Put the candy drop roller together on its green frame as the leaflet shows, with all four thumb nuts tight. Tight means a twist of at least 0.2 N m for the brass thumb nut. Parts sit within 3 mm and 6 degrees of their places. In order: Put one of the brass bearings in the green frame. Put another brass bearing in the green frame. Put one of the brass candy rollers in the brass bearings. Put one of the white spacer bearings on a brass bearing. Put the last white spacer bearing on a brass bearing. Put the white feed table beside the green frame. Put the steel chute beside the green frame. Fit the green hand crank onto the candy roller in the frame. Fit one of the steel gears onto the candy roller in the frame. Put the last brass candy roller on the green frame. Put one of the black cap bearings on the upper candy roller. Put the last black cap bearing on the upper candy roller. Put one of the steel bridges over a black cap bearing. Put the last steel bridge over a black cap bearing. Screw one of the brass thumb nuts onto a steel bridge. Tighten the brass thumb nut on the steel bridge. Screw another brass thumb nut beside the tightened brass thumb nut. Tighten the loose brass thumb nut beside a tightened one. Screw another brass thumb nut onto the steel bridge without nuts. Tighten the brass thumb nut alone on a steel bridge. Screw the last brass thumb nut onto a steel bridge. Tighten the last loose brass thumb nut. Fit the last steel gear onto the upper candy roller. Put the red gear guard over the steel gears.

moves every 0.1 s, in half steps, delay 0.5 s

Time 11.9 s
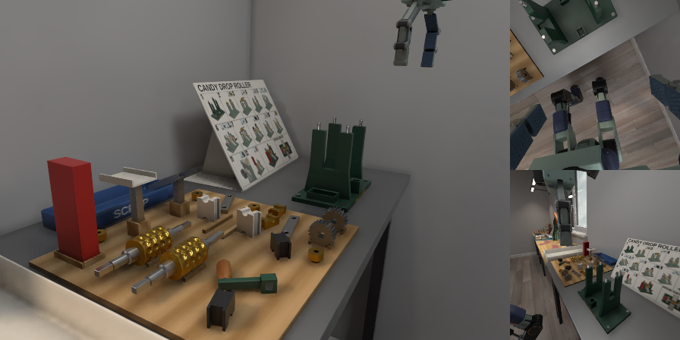C516 R588501454501600500570499572138e618417373

hold
B503503504
B510509516
B518518530
B525525543
B530530550
B531531552
B529529547
B523523539
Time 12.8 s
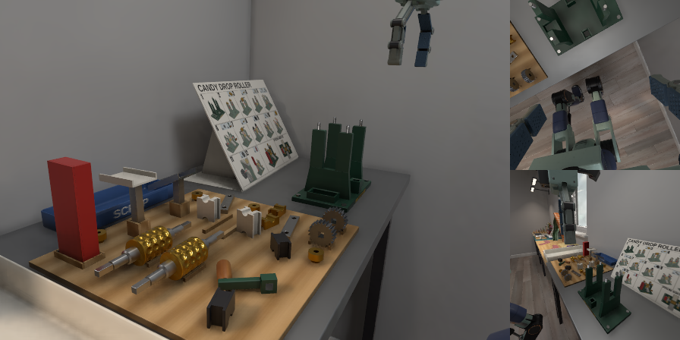C516 R581501453500600500567500574138e615417373

B516516527
B506506512
hold
hold
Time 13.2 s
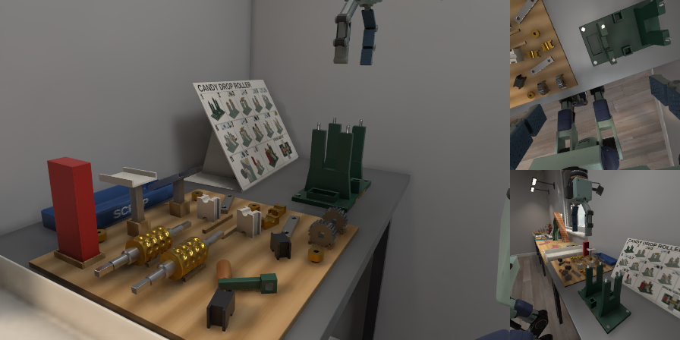C516 R548501444501600500556499583138e596417370

hold
hold
hold
R499500498500492500500
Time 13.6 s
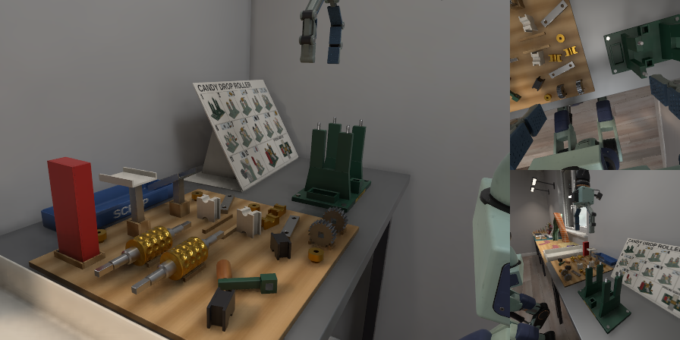C516 R535501438501600501550499587138e584417366

R492502493500480500500
R480518481500460500500
R468538470500444500500
R456558461500434500500
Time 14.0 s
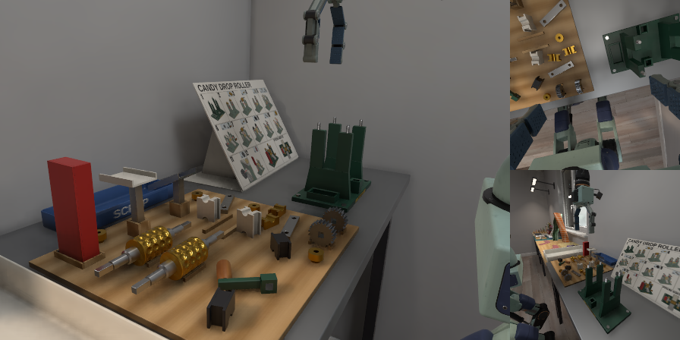C516 R536501438501600501550499586138e585417367

R447572454500428500460
R445580450500428500460
R448582451498434501460
R454582457499442503460
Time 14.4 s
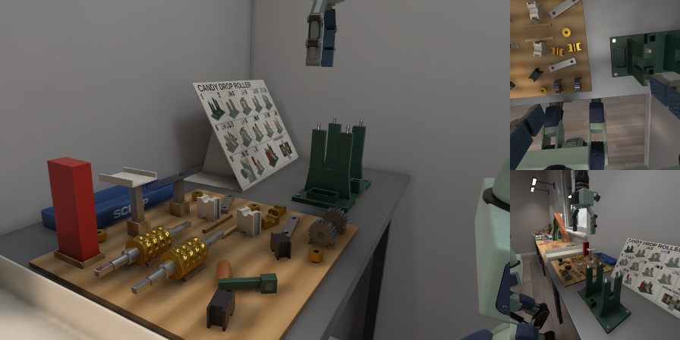C516 R533504435501600501530499595138e584417366

R460580465499450503460
R468580470501458502460
R473578476501466502460
R480574481501474502464
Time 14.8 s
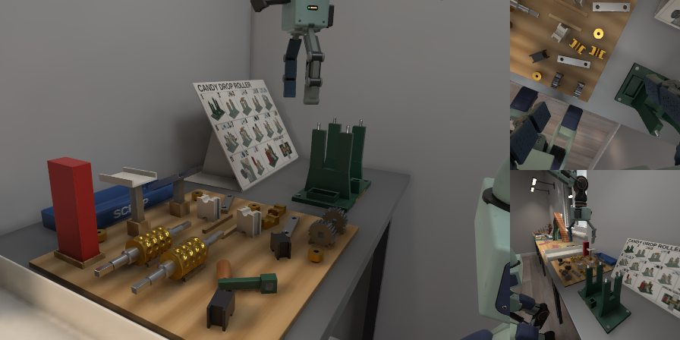C516 R521520425501600500477500597123e580418368

R485572485500478500500
R487568489500482500500
R491566491499488503500
R495562496499492503500
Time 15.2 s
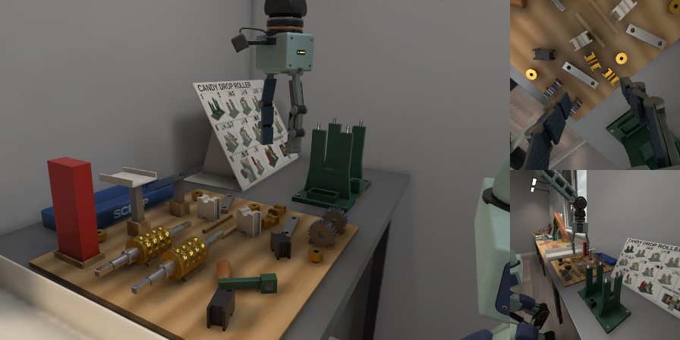C516 R513538418501600500444500583066e572420372

R497554499501494502500
R499540498
R501526497500498500500
R500512500
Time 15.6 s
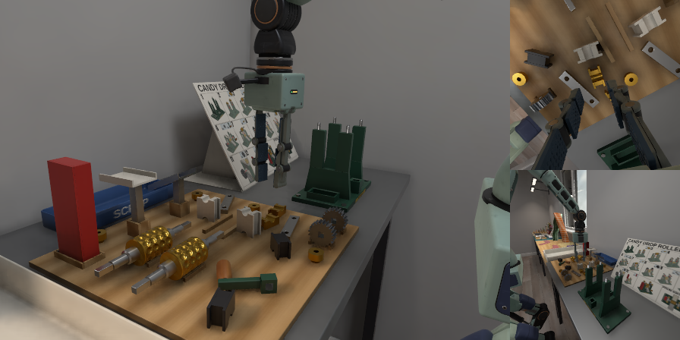C516 R509553415501600500431500573037e564424378

hold
hold
hold
hold
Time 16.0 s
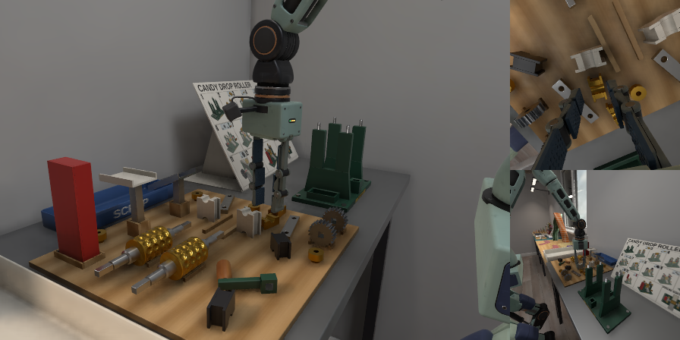C516 R509564414500600500429500570037e558428382

R498510501
R498520501
R496530502
R497534499
R498528501
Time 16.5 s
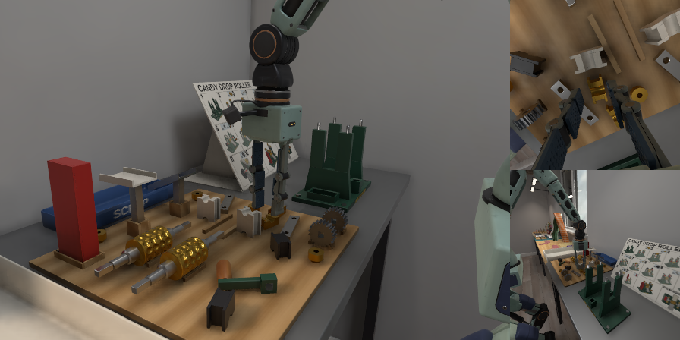C516 R509565414500600500428500570037e557428383

R500518500
R500508500
hold
hold
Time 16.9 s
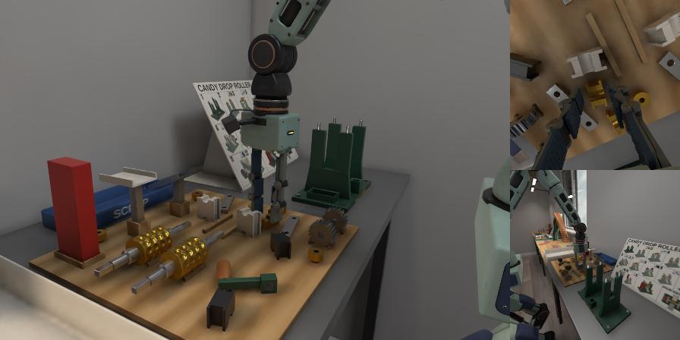C516 R508570414500600500428500570037e554430385

R500500500500500500475
hold
hold
hold
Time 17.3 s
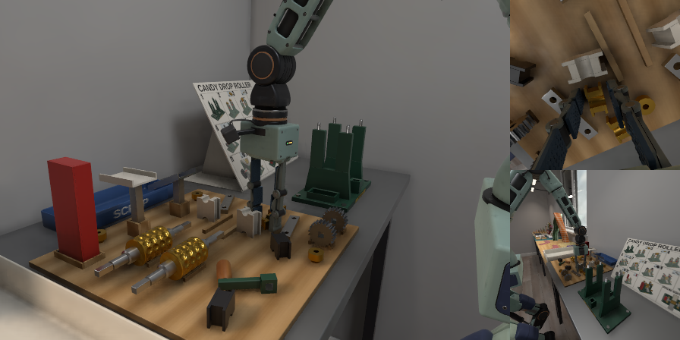C516 R508573414500600500428500570037e552432387

hold
hold
R500498500
R500490500
R500480500
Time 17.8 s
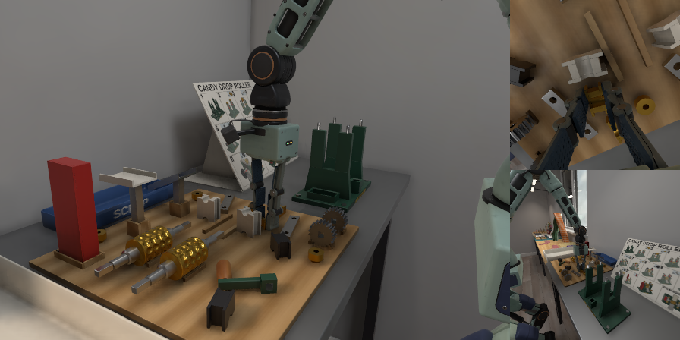C516 R508573414500600500428500570023e552432387

R500470500
R500462500
R500468500
R500480500
R500490500
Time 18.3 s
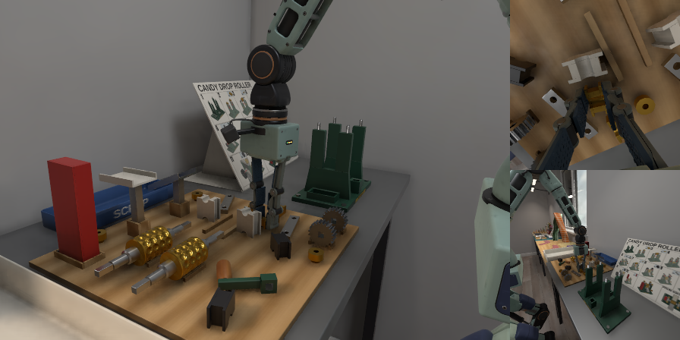C516 R508572414500600500428500570023e552432386

hold
hold
hold
R500488500
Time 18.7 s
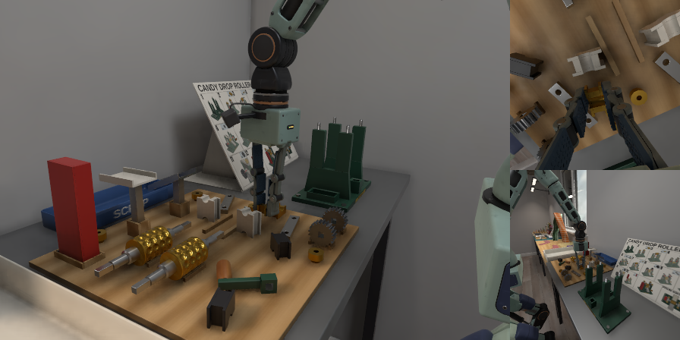C516 R508566414500600500428500570023e556429384

R501470502500502500500
R503444505500506500500
R508422511500510500500
R518410524500516500500
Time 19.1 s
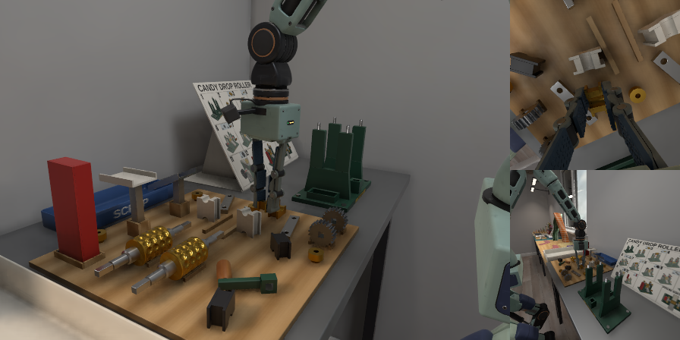C516 R508564414500600500428500570023e557428383

R528408539500524500500
R539418554499530498500
R545430566499534498500
R552450574500538500500
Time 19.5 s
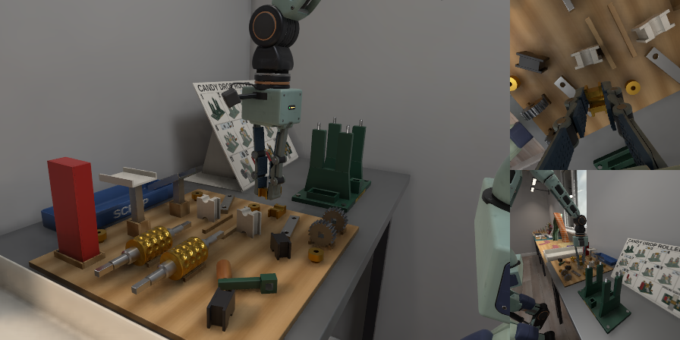C516 R509556415500600500431500572023e561426381

R554464578500538500500
R554472578502538499500
R555476579502538499500
R557478578500538500500
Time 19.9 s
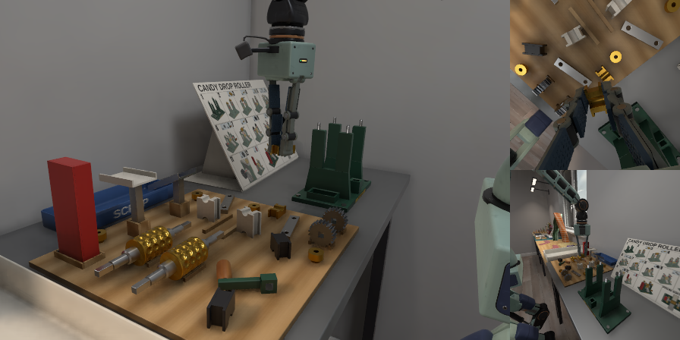C516 R516537425500600500445500584023e571421375

R557478578500538500500
R555478579502538499500
R555478579502538499500
R555478579502538499500
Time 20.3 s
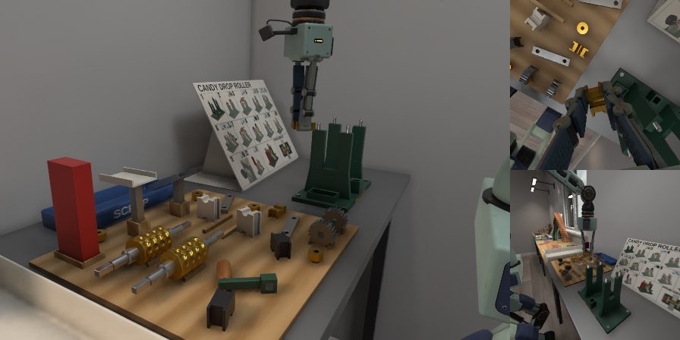C516 R528529441500600500472500596023e575420377

R557478578502538499500
R554484573502536499500
R549490569500534500500
R545500565500532500500
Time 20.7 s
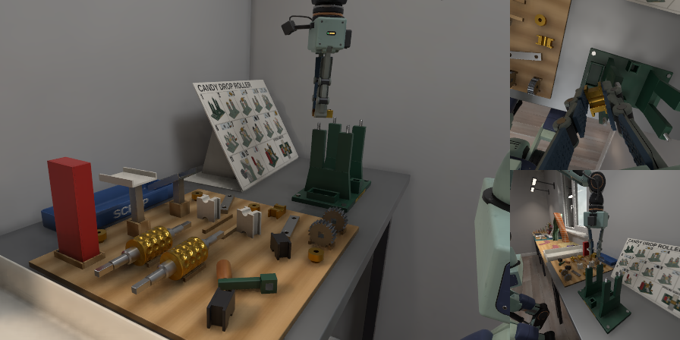C516 R540524458500600500501500600023e575422383

R543510561503528501500
R533524548503524501500
R525534534502518499500
R514534517502512499500
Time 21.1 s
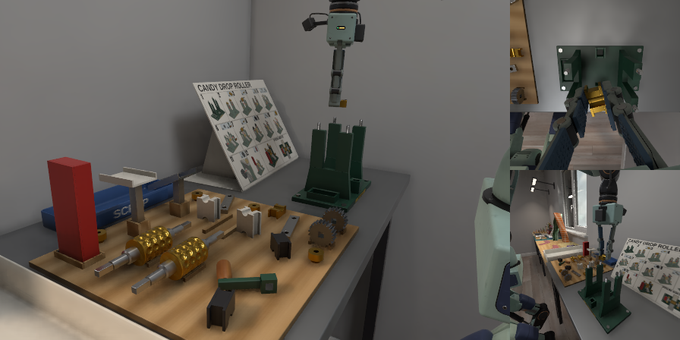C516 R552520475500600500529500596023e574426392

R504524507
R500510500
hold
hold
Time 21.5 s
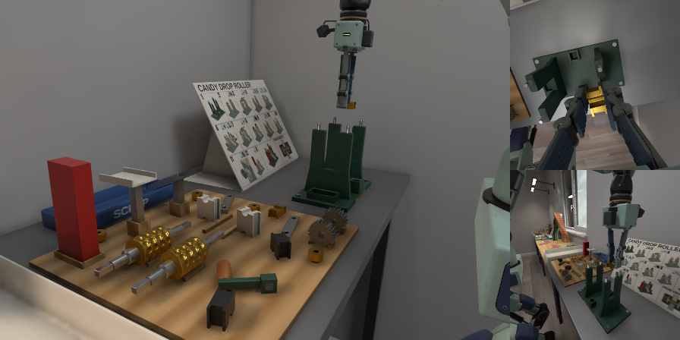C516 R560524486500600501547500588023e574431401

R500504500
R502510499
R502514499
R502514499499500498500
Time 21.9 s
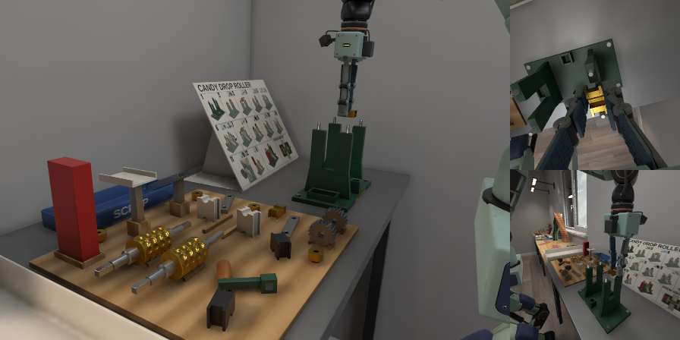C516 R561528488500600501550499586023e573433404

R503514501
R501514502
R502512499
R500510500
R500510500
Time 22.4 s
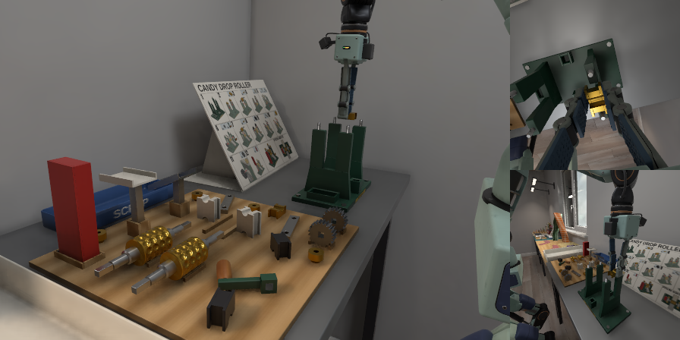C516 R562530488500600501550499586023e573433404

R500508500
R500504500
hold
hold
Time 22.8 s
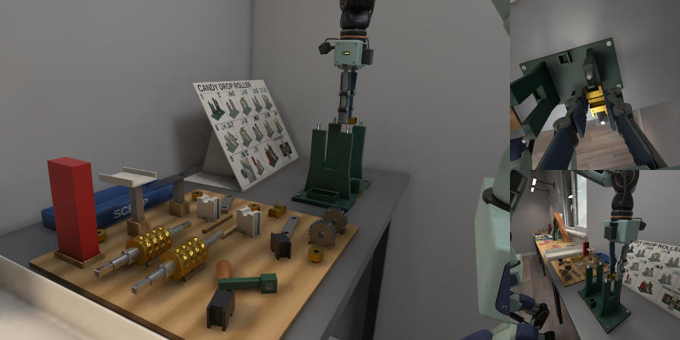C516 R562533488501600501550499586023e572434405

R502512499
R502526499
R500538500
R500544500
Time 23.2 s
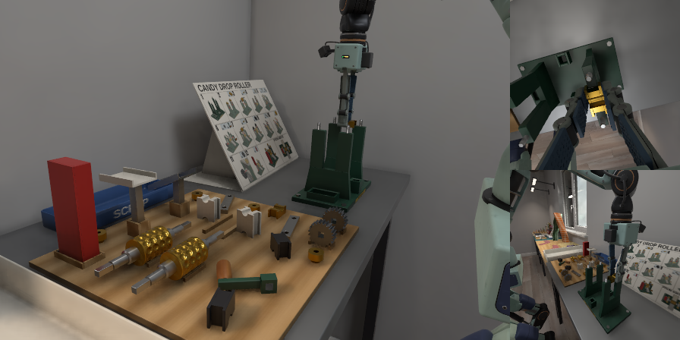C516 R562535488501600501550499586023e572434406

R500550500e486516517
R500550500
R500548500500500500500
R502546499
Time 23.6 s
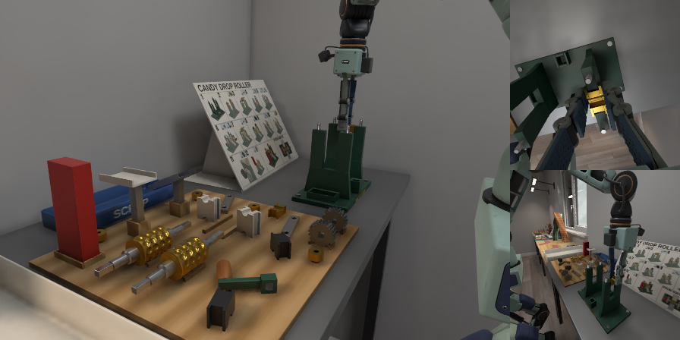C516 R562538488501600501550499586023e572435406

R502536499
R502524499
R502512499
R502504499500500500514
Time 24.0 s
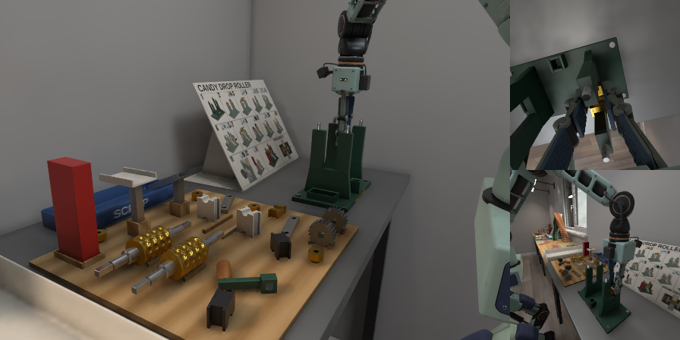C516 R562549488501600501550499587023e570438410

R502502499500500500509
hold
hold
hold
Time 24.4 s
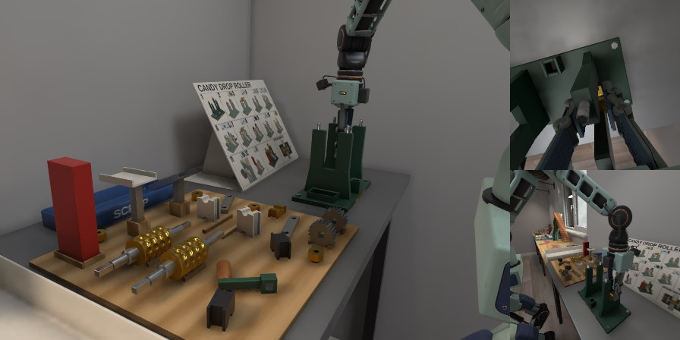C516 R562556488500600501550499587023e569441413

hold
R498486501
R498468501500502500500
R500442500500504500500
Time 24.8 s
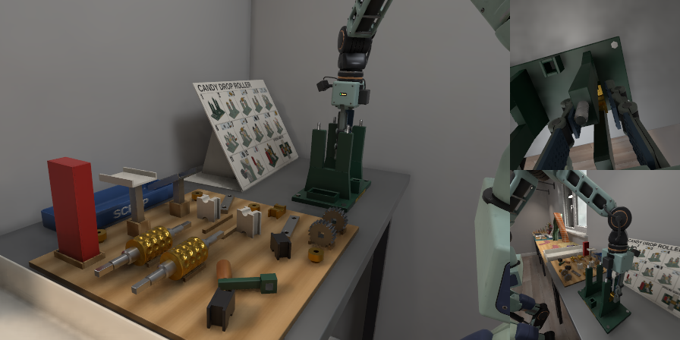C516 R562557488500600501550499587032e569441413

R499420498500504500500
R494402494500508500500
R489394488497514499500
R478402473497526499500
R464418456500538500500
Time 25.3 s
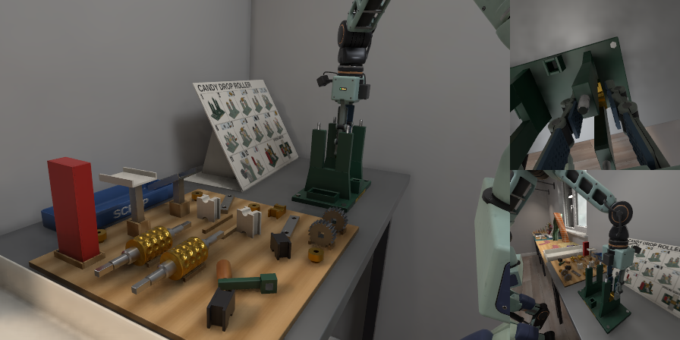C516 R562552488500600501551499586032e569440412

R453446439500548500500
R446476431497552499500
R441504430497554499500
R440520428498554501505
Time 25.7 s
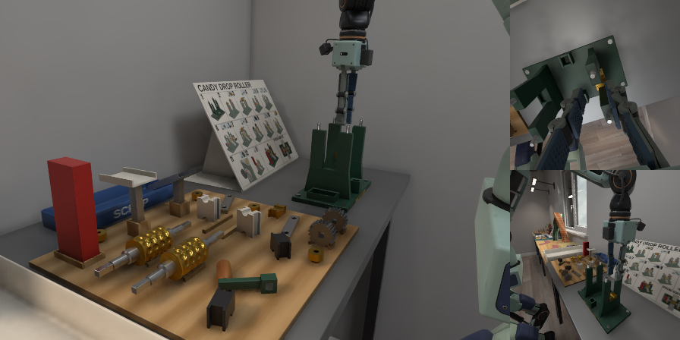C516 R561530486501600501558499581032e571433404

R441526425498554501500
R442528427498554501500
R441530425497554499500
R442530427497552499500
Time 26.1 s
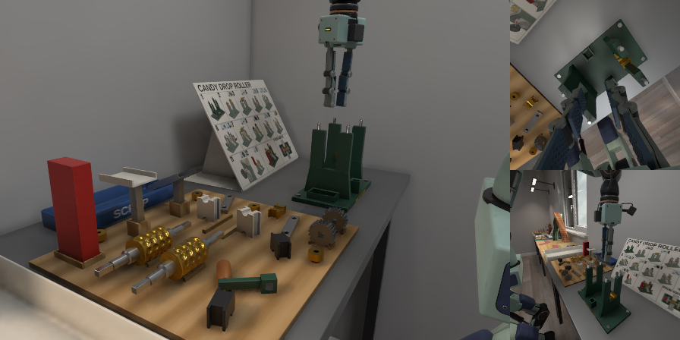C516 R550521473501600501584499555032e570427392

R443536429500552500500
R445544432500550500500
R451552440498544501500
R460558449498538501500
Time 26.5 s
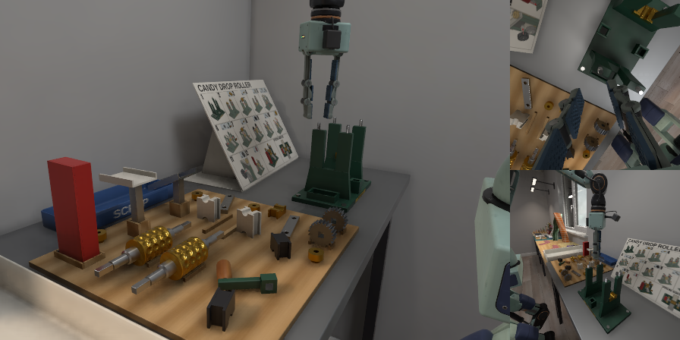C516 R537527457501600500599499517037e568424382

R468562458500532500500
R474564469500526500500
R481566478500518500500
R487564484499512503500
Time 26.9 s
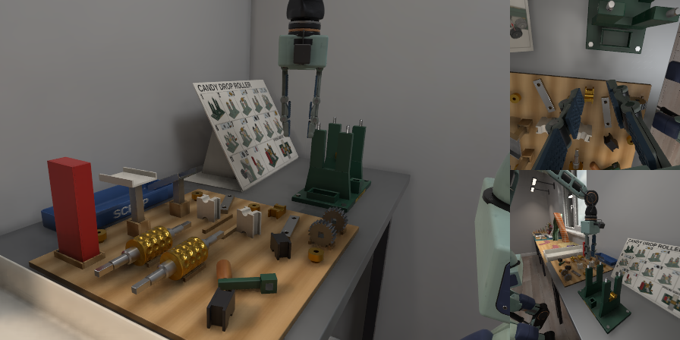C516 R524535442501600500598499479037e564423376

R492560489499508503500
R497556495501506502500
R499542498
R500526500
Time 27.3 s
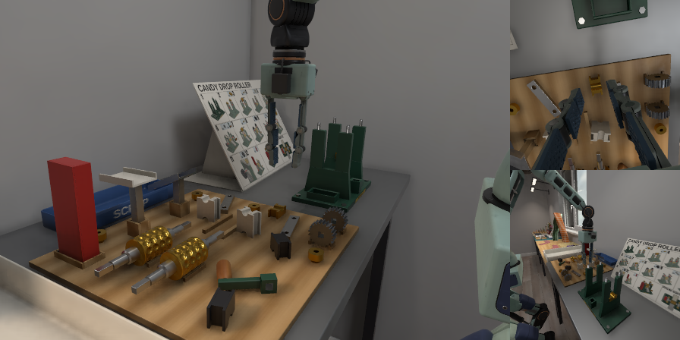C516 R518549433502600500591498458037e557426375

R500512500500500500500
hold
hold
hold
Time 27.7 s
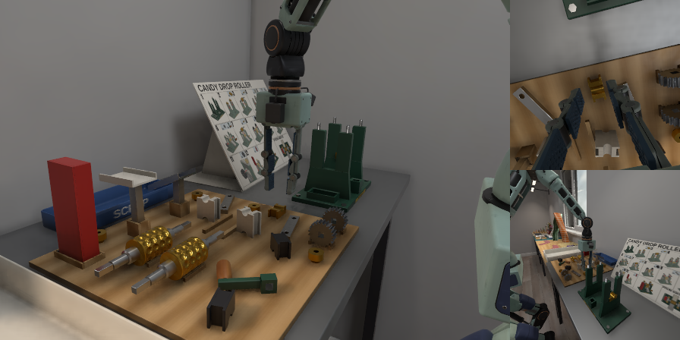C516 R516562431501600500588499453037e550430378

hold
R501510502
R505520504501502502500
R505532504
R502534504501500502500
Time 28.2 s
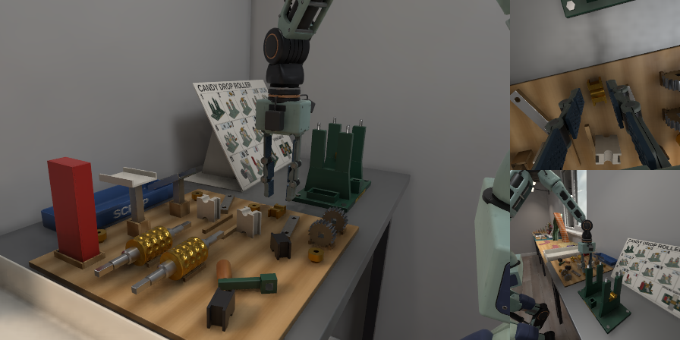C516 R516565431501600500588499453037e548432380

R500530500
R502518499
R500508500
hold
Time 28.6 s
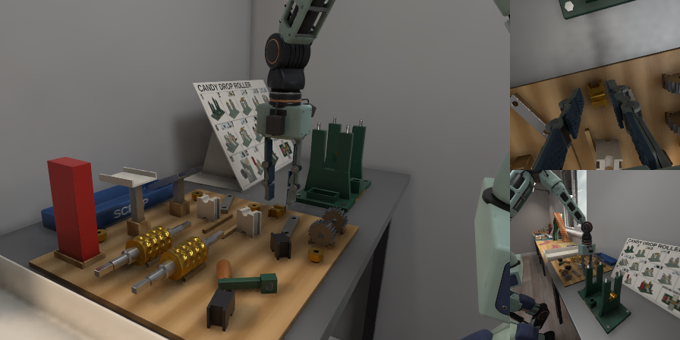C516 R517568432500600500588500452037e548433381

hold
R500500500500500500475
hold
hold
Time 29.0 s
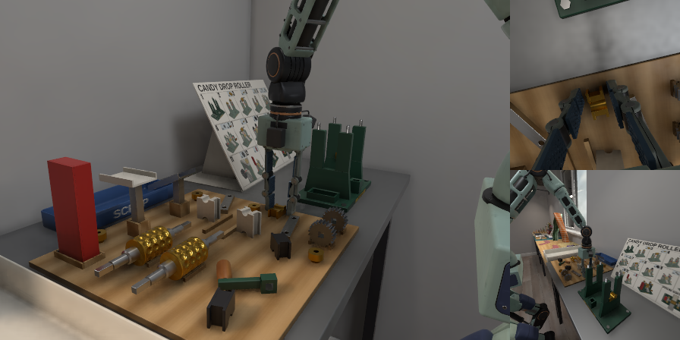C516 R517573432500600500588500452037e545435383

hold
hold
hold
R500498500
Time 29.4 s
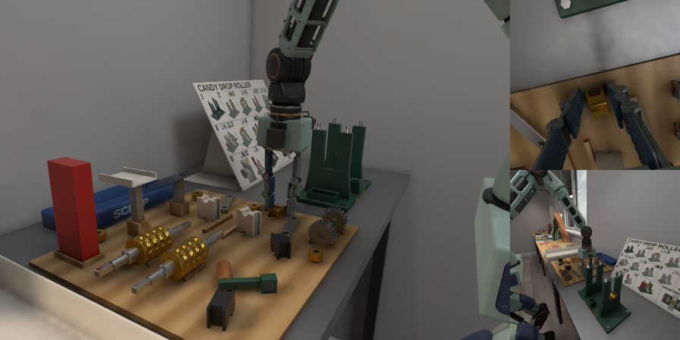C516 R517573432500600500588500452033e545435384

R500490500
R500480500
R500470500
R500462500
R500466500
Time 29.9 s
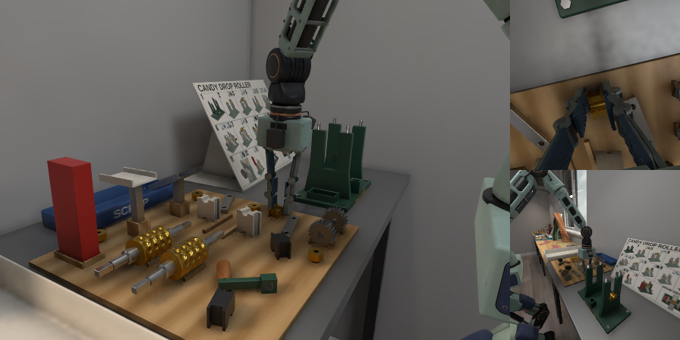C516 R517573432500600500588500452023e545435384

R500478500
hold
R500498500
hold
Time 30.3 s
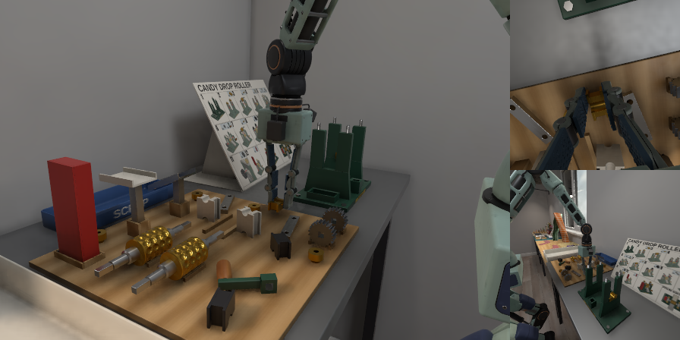C516 R517568432500600500588500452023e547434382

hold
R500488500500496500500
R501474502500490500500
R505450504500480500500
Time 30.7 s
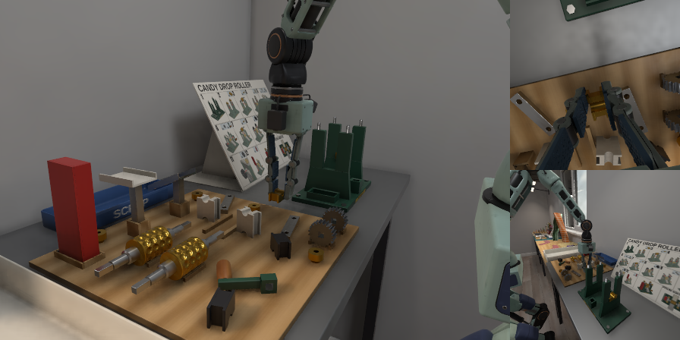C516 R517564432500600500588500452023e549431380

R511432512500468500500
R526422527498450501500
R538424541498438501500
R546432550500430500500
R549438555502428499500
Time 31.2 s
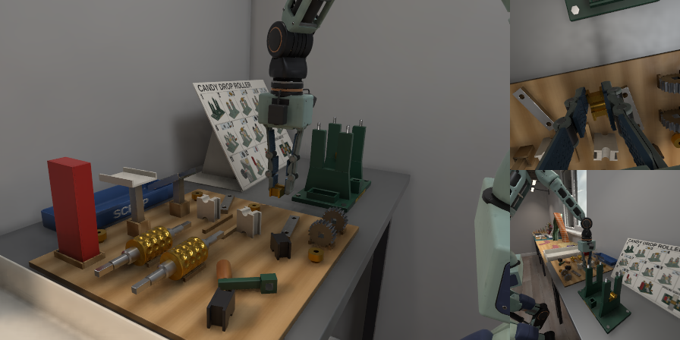C516 R517561432500600500590500457023e551430379

R550442554499430498500
R551440556499428498500
R551440556502428499500
R549442553500428500500
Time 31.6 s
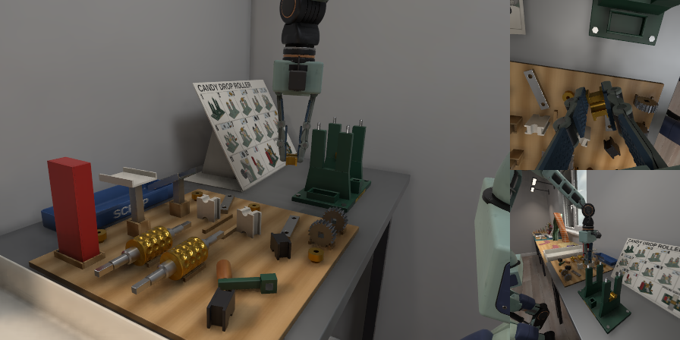C516 R523544439499600500600501496023e561425378

R546460550500432500500
R540484544502440499500
R525516529502458499500
R512538514500478500500
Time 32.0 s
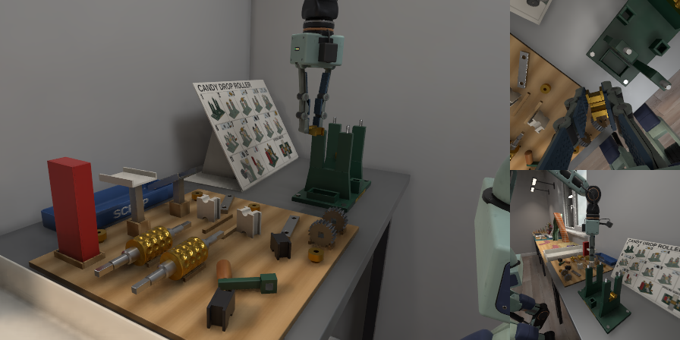C516 R535531451500600500588500548023e569423380

R505538504500490500500
R500524500
R499508498
hold
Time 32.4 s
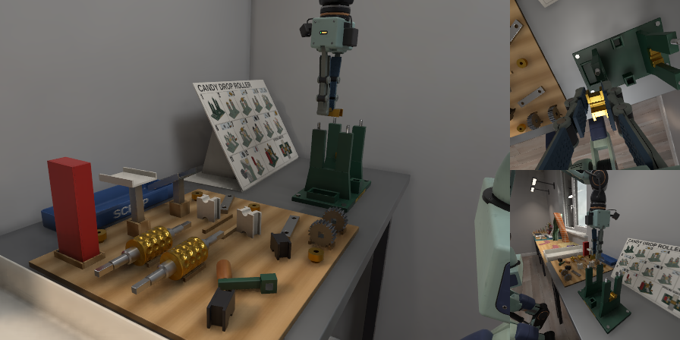C516 R544524461500600500556500583023e573423384

hold
hold
hold
R501504502502498499500
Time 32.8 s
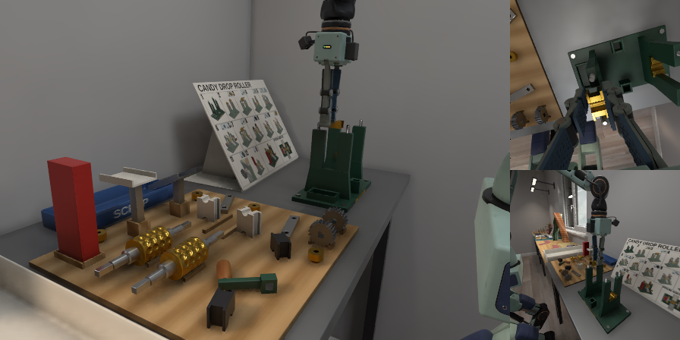C516 R545531462500600500550500586023e572424387

R500508504
R500512504
R501512502
R500510500
R500508500
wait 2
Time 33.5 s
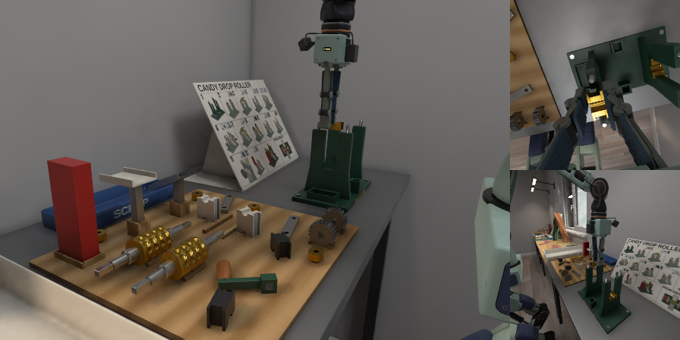C516 R545532462500600501550499587023e572425388

hold
hold
hold
hold
